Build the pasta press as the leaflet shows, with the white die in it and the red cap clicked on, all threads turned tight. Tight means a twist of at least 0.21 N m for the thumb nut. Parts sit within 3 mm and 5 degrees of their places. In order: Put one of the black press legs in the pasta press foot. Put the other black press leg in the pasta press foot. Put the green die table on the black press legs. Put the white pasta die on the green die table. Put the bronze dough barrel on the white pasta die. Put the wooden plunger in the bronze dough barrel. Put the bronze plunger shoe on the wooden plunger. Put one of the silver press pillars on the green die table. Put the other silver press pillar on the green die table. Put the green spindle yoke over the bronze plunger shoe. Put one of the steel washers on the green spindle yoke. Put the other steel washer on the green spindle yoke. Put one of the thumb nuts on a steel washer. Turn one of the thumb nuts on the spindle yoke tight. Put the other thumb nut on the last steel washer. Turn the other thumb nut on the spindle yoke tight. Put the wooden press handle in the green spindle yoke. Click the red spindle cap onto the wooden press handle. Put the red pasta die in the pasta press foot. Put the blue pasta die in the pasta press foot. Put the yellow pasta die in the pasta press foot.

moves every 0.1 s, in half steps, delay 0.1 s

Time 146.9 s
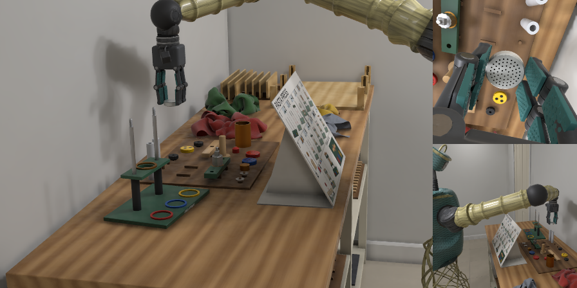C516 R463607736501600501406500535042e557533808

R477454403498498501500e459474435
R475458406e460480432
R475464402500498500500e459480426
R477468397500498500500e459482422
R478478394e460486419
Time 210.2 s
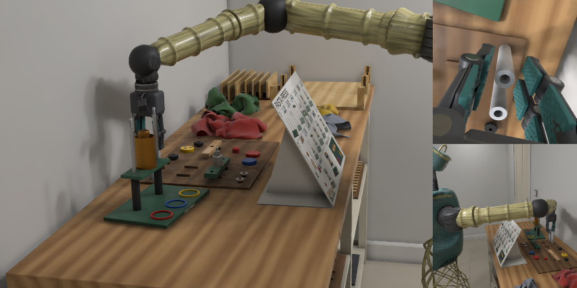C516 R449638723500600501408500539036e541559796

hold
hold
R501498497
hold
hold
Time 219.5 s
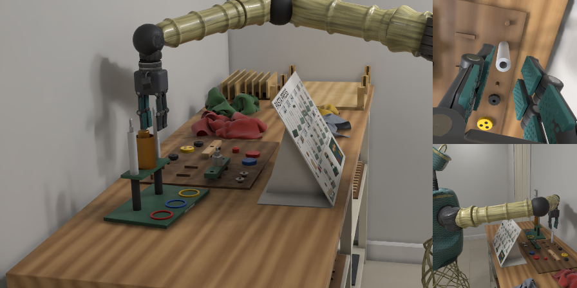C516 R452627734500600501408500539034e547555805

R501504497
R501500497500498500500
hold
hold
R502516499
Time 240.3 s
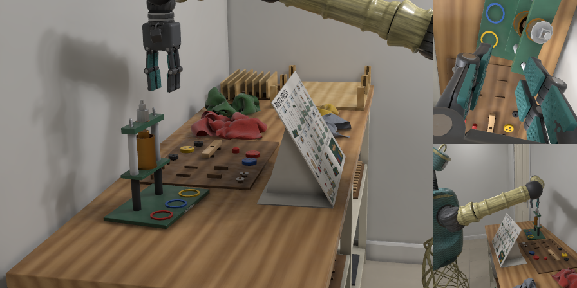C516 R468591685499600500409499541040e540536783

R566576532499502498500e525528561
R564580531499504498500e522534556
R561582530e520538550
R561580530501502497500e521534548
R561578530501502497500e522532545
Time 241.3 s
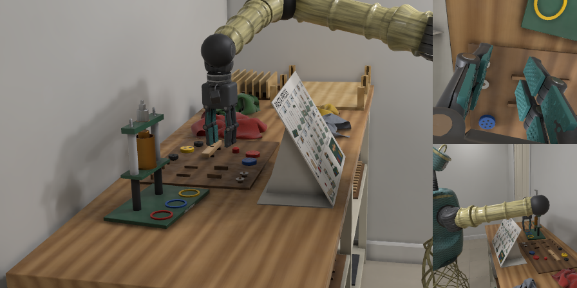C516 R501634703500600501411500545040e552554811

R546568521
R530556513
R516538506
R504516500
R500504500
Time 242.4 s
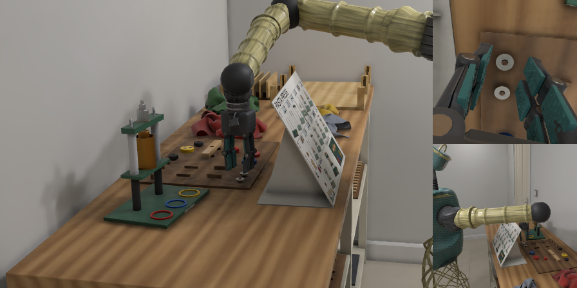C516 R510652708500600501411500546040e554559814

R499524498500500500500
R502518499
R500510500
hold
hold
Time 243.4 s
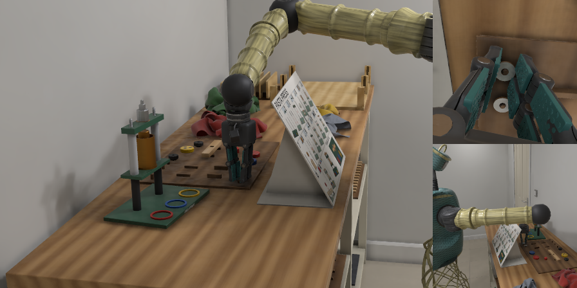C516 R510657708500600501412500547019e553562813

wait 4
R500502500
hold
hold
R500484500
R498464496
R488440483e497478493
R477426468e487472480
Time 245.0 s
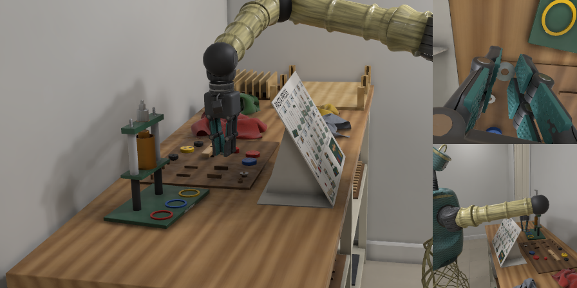C516 R497631691501600501412500547019e544550798

R449430433
R449432433
R450434435
R449432433e473474429
R448432435e475478428
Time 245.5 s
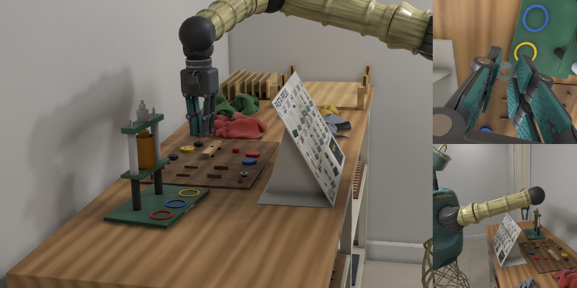C516 R483612672501600501412500547019e536541779

R442436438e476478425
R434438444e478480424
R422448460e481484427
R410460478e485492435
R401474497e483506440
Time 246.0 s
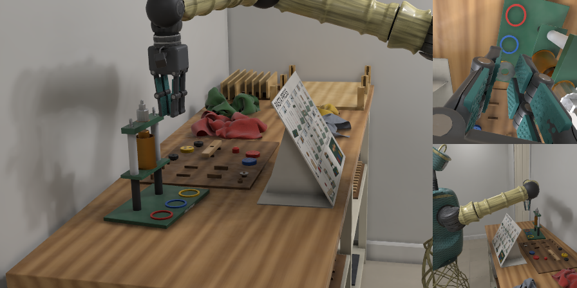C516 R464596659501600501412501547019e531537758

R401488513e484514448
R416502517e485518456
R437514515
R468514507
hold
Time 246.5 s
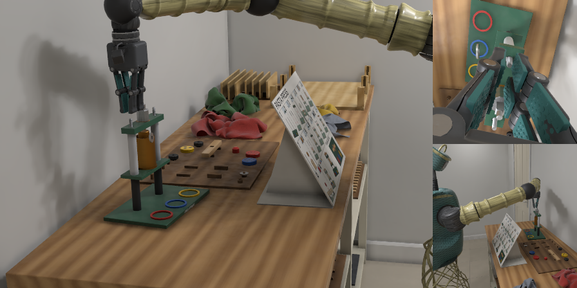C516 R444596661501600501412501547011e528541746

hold
R501500502
hold
hold
R502498499
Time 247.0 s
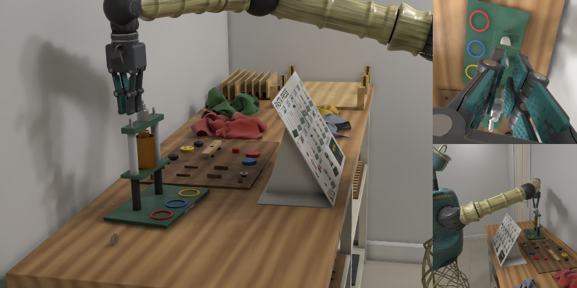C516 R444597662500600501412500547011e528541747

hold
hold
hold
hold
hold
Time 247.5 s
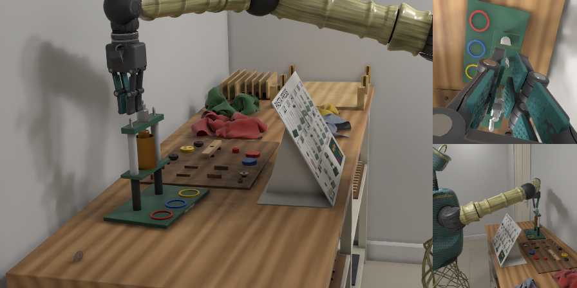C516 R444596662500600501412500547011e528541747

hold
hold
hold
hold
B501500502
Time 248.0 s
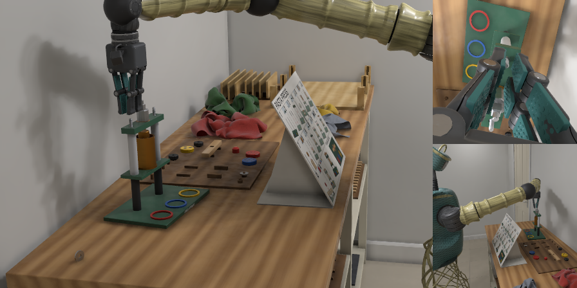C516 R444596662500600501412500547011e528541747

B506500514
B513500531
R495504489 B519501546
B523501555
R501502491 B523501554
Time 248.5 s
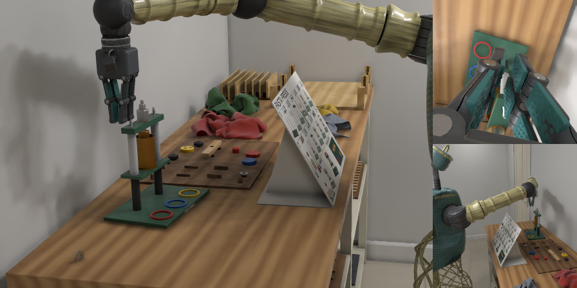C516 R441597628500600501406500535011e513541724

R502498501 B519501546
B513501532
B506500514
R501496508
hold
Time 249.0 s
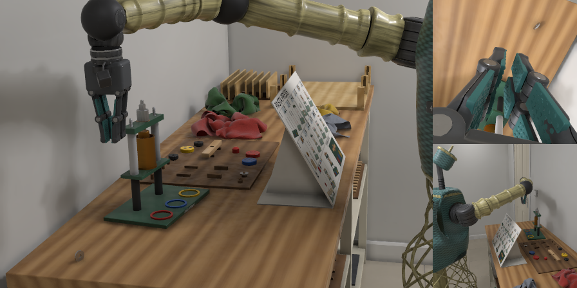C516 R442597604500600502403500526011e504541706

hold
hold
hold
hold
hold
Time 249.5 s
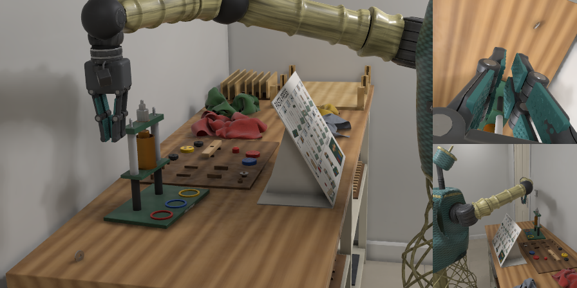C516 R442596604500600501403500526011e504541706

hold
hold
R498510498500512500503
R493520495500526500504
R489528494500534500500
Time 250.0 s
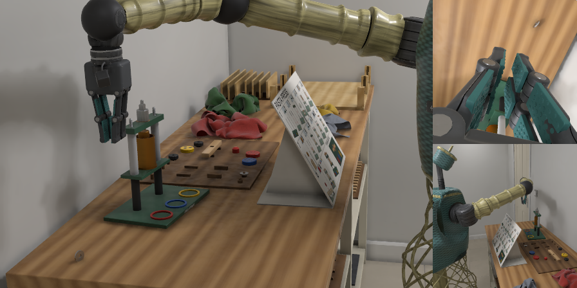C516 R441599604500600501406500535015e504541705

R489530494500536500500
R489530494500536500500e496520489
R489528494500538500504
R489530494500538500500
R491530494500536500500
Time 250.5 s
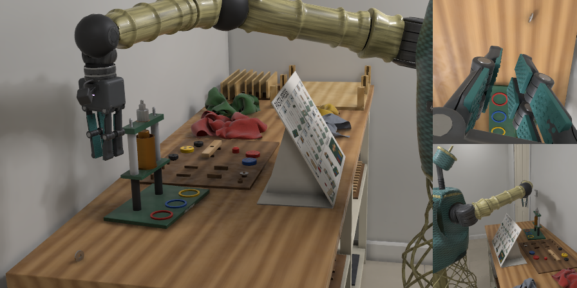C516 R437607602501600501424500565019e504545702

R491530494500536502500
R489530494500538502503
R489530494500538500500e498520490
R489530494500536500500
R489530494500536500500
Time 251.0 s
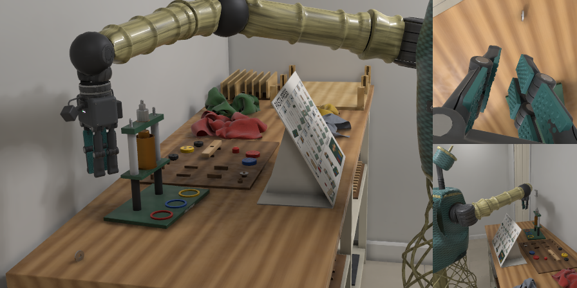C516 R434615600501600501451499587022e503549698

R489530494498536500504
R491530494500538502500
R489530496500538502500
R489530494500536500500e499520486
R489530494500536500504e499522486
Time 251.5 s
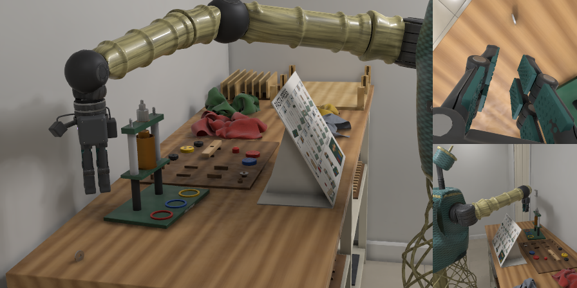C516 R431624599500600501485499599026e503553694

R489528494500536500500e499520484
R491530494500536500500
R489530494500538502500
R489530494500538502504
R489528494500536500500
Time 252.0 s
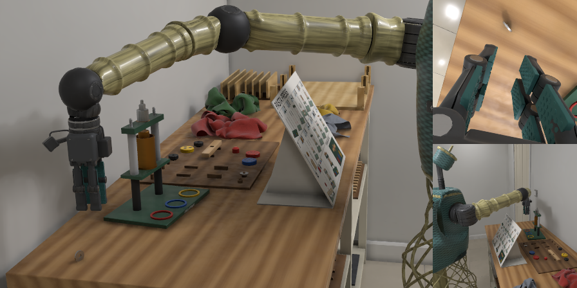C516 R428632597500600501520499598034e504558689

R489530494500536500500
R489532494500538500500e503524485
R491534494500538500504e501528482
R489540494500536502500e503526481
R489548494500534502500e502532479
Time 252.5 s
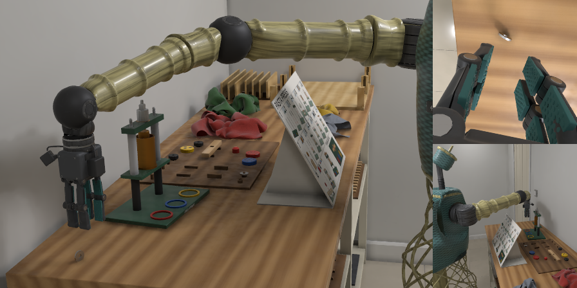C516 R425642595500600501553499585038e504564683

R493550495500524500500
R497548496500514500500
R498528498
R500510500500502502500
hold
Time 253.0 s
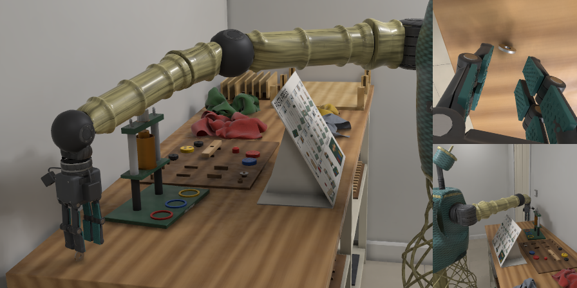C516 R424651595500600501563499577038e505570679

R502498502500500500500
R500502500
R499514496
R501526494
R501530496
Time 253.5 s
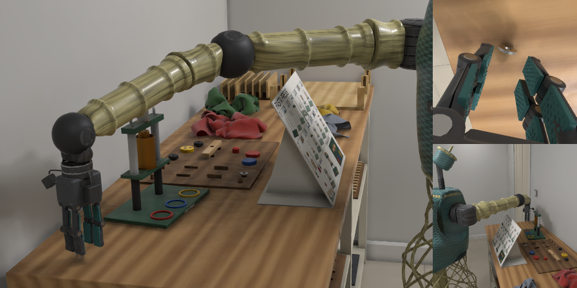C516 R424654594500600501563499577038e505572678

R500528498
R500520500
R502512500
hold
hold
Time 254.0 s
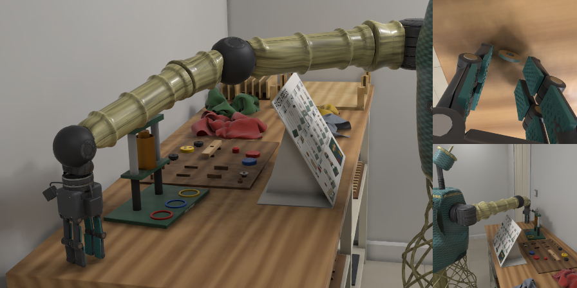C516 R424659594500600501563499577038e506575677

R500500500500500500473
hold
hold
hold
hold
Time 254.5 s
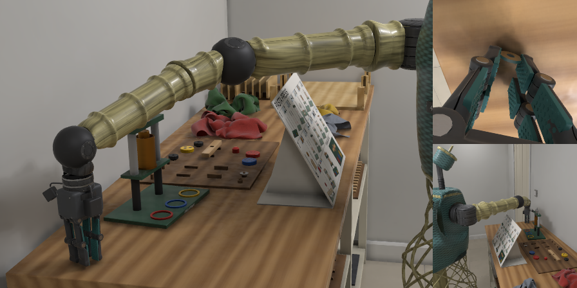C516 R424659594500600501563499577021e506575677

hold
R502468500
R502436502498502500500e494464521
R505410507493504497500e493450540
R512404510484506493500e489448559
R515404514478512490500e486454576
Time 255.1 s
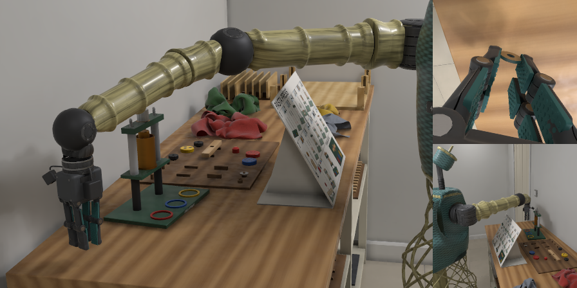C516 R425645595501600497565501576021e504564685

R518408519471514487500
R519406525469514487500
R524408528469516485500e496472609
R529412533469516485500e496482611
R530416539467514486500e501486618
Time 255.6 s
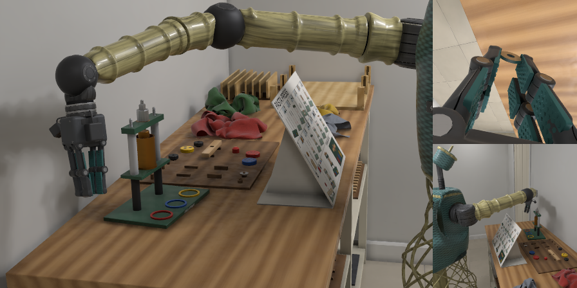C516 R430620601510595471575512565021e501555713

R531420545467514486500e508492621
R534424551467516486500e512496620
R535428555469516485500e518504621
R537432558469514487500e522514620
R536440564467514488500
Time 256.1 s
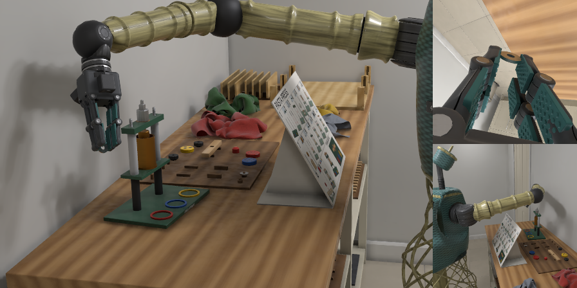C516 R438600614514582444586519548021e504554746

R535444571467514486500
R536448575467514486500
R537454577467514486500
R535460581469514485500e551540613
R534464583469514487500
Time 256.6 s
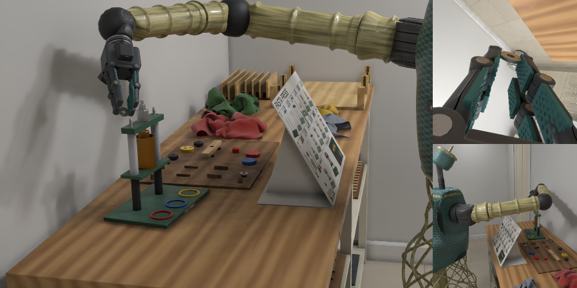C516 R448586634513560421594519530021e514561778

R530474586469516487500
R529478588467516488500
R527484591467514488500
R525492591469514487500
R521500594467514488500e576544583
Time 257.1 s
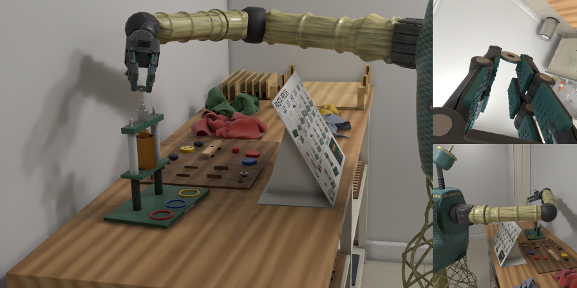C516 R455579658505534406598514511021e532570805

R517508592467514488500
R511518594467514488500
R509528590469514487500
R504544585476512490500
R497558574485508495500
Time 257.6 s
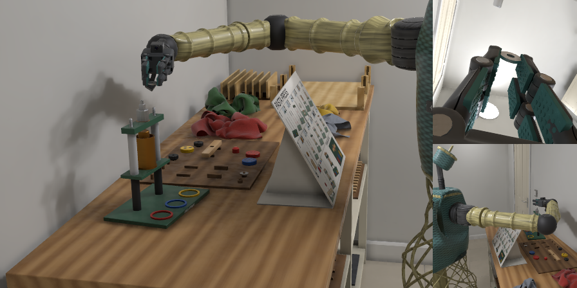C516 R458584683494506400600502495021e551577823

R493560550493504497500
R493554528
R496530511
R500510502500500500500
hold
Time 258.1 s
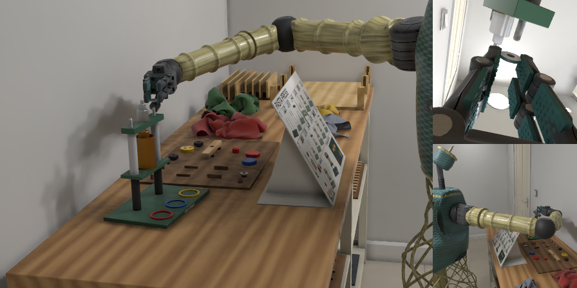C516 R456596693492501400600500492021e554578825

R501498496
hold
R501504494
R502510491
R502510491
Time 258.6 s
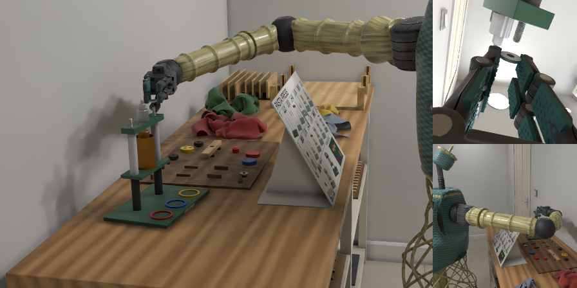C516 R456597692492501400600500492021e553579824

R501508494
R501506496
hold
hold
hold
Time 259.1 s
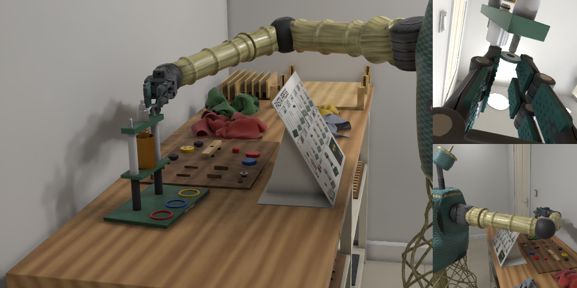C516 R456598691492501400600500492021e553579824

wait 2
R500500500
R500502502
R500504500
R502504500
R502504498
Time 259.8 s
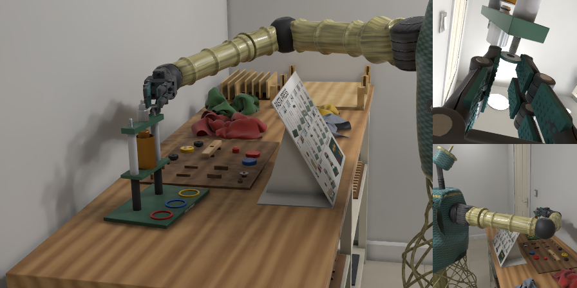C516 R456599692492501400600500492021e553579824

R502506498
R502508498
R502508498
R502510500
R502510500
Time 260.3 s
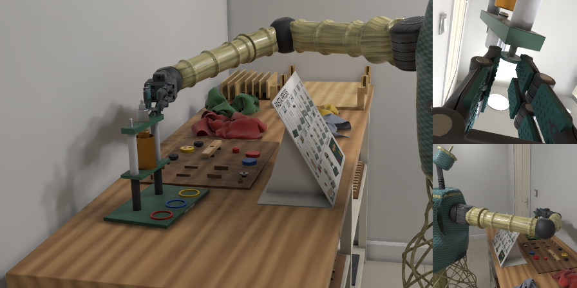C516 R456601692492501400600500492021e553579824

R500506498
R500504498
R502504498
hold
R502500498
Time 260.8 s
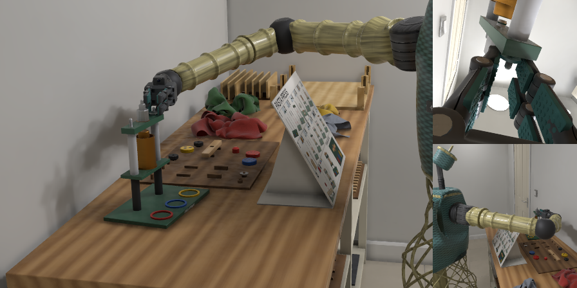C516 R456603692492501400600500492021e552580824

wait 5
R502498498
hold
hold
R502498498500500500510
hold
hold
hold
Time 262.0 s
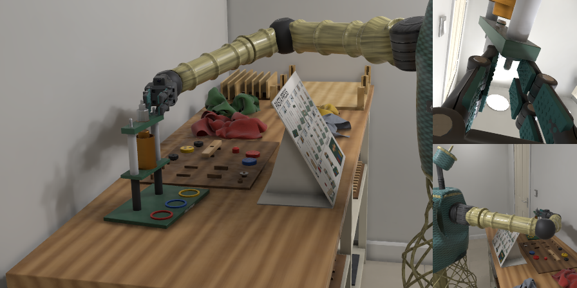C516 R456603691492501400600500492031e552580823

hold
hold
R507494527
R515490556502500500500
R525494569510498500500
R532500563521496502500
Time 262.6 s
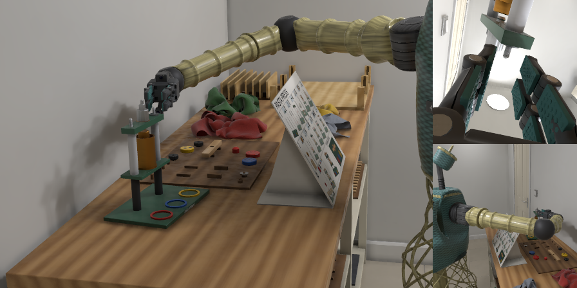C516 R459602702492504400600500492031e559578828

R536506550529494503500
R538510542535492504500
R543514535537492503500
R546518528537492501503
R547520524537492503500
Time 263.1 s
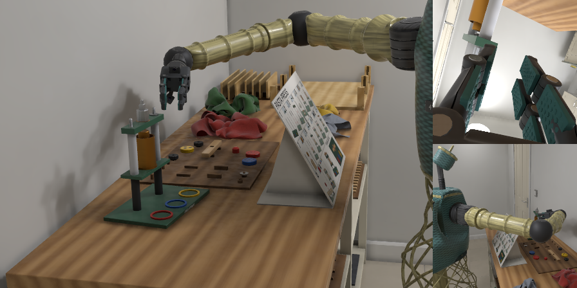C516 R469606714498534406600505499034e570575835

R550522517537492503500
R552526515537492503500
R551528511535492502500
R550530507535492502500
R550532505537492503500
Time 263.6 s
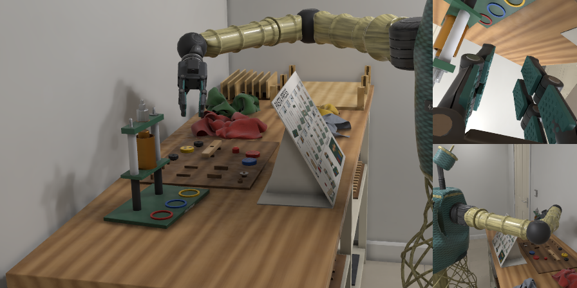C516 R482614720501563422599508508034e576573838

R548534505537492503500
R547534503537494501500
R547536501537494501500
R545538502535492502503
R543540502535492502500
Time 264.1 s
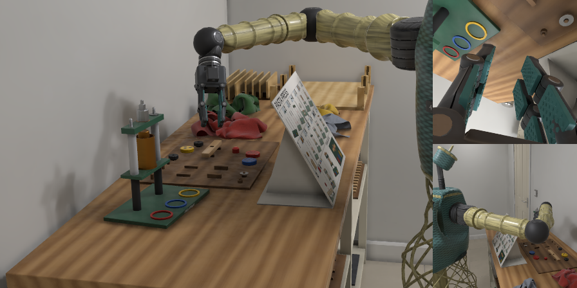C516 R495623721502585448598508517034e577573838

R543540502537492501500
R541542501537492501500
R538542497537492501500
R537542493537494501500
R537544491535494502500
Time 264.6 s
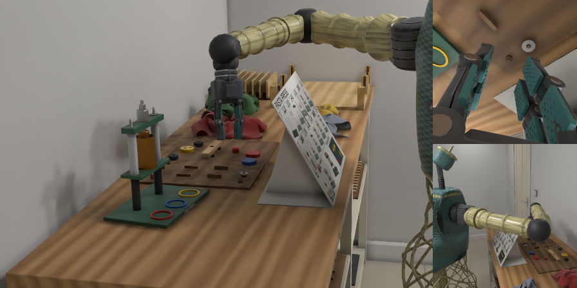C516 R506635722502598479597503525037e570574834

R535548491533492502500
R531552492531494502500
R525554493520496500500
R519548492
R511528496
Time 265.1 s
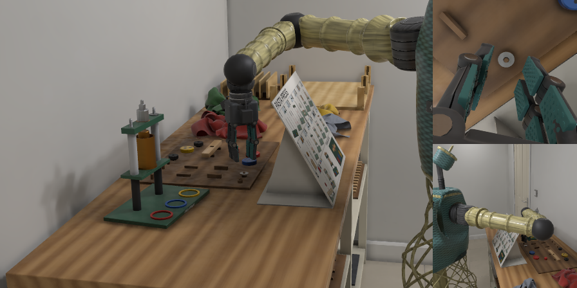C516 R513649720501600501595499530037e561577829

hold
hold
R500500498
hold
hold
hold
R500500500
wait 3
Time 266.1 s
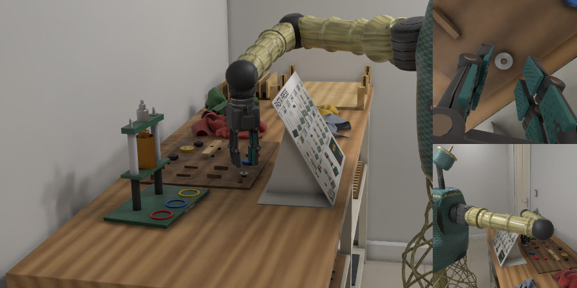C516 R513650720501600500595499530037e561577829

R500514498
R498526498
R498528498
R500524500
R500516500500500502500
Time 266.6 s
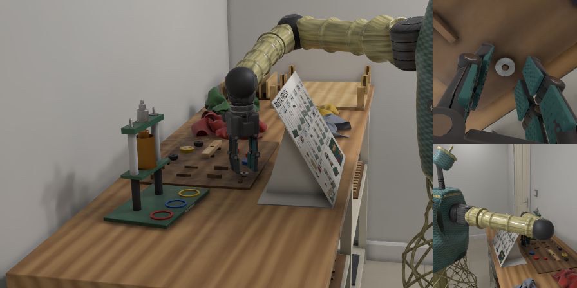C516 R513656720501600501595499530037e560578829

R502510498
R502504498
hold
R500500500500500500474
hold
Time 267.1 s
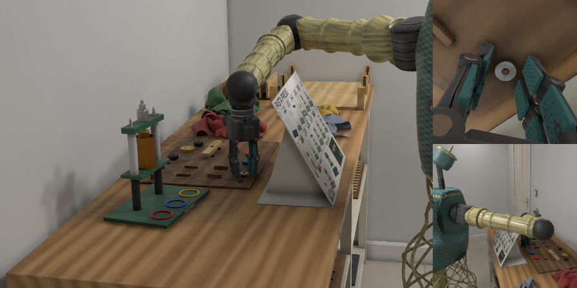C516 R513657720500600501595500530037e559578828

hold
hold
hold
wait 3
R502482500
R500462498500498500500
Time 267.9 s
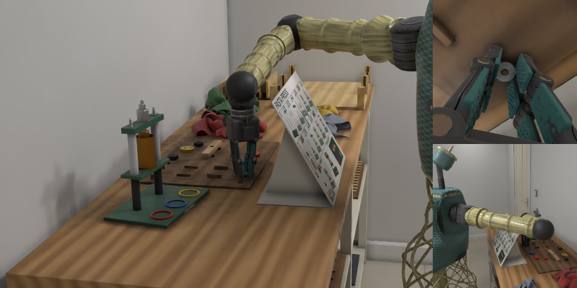C516 R513657720500600501595500530019e560578829

R490440488500492500500
R476426478502482500500
R462428468502472500500
R454438462500466500500
R450442460500464500500
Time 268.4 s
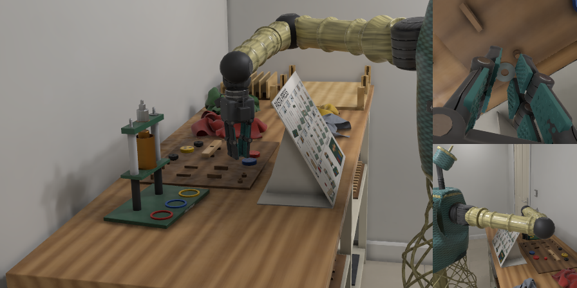C516 R507640715500600501589500545019e553576824

R450440460500462500500
R452440458500462500500
R452440458500464500500
R450442458500464500500
R450442460500462500500e449500457
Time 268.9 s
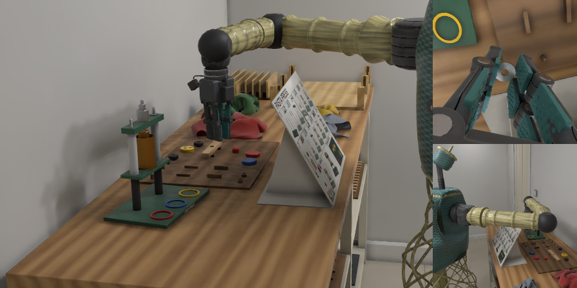C516 R493624704501600501568499573019e539573812

R452442460500464502500e453502456
R452442460500464502500e455490453
R452440460500464502500e454486450
R452442460500464502500
R452442460500464500500
